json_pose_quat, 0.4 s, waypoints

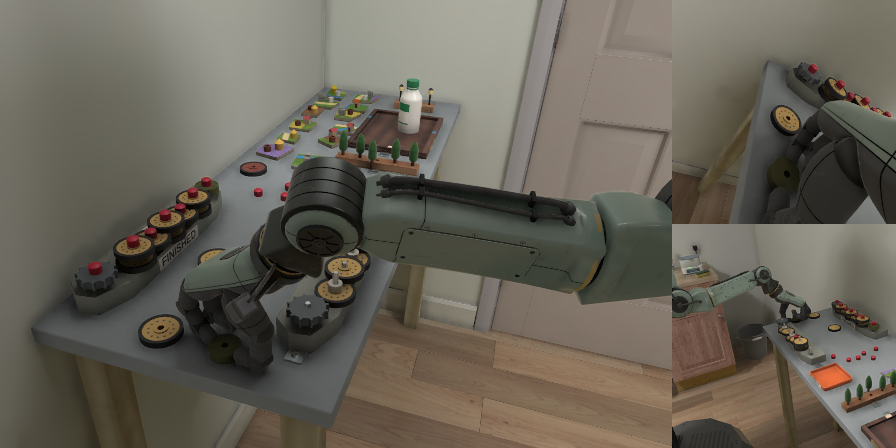R 561 242 737, 0 0 -100, 100 0 0, 19, tips 23 29 128, 23 82 130, 8 52 85, -13 48 75. Base. Camera 185 562 1198, 50 -70 -51, -80 -59 3
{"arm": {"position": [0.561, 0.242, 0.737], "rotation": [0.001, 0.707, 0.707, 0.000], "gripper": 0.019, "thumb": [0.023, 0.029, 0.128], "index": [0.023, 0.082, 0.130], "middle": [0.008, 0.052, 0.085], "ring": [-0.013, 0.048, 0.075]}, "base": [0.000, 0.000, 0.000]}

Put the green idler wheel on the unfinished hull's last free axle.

{"arm": {"position": [0.561, 0.232, 0.765], "rotation": [0.001, 0.698, 0.716, 0.000], "gripper": 0.004, "thumb": [0.023, 0.032, 0.128], "index": [0.024, 0.077, 0.129], "middle": [0.008, 0.052, 0.079], "ring": [-0.013, 0.049, 0.071]}}
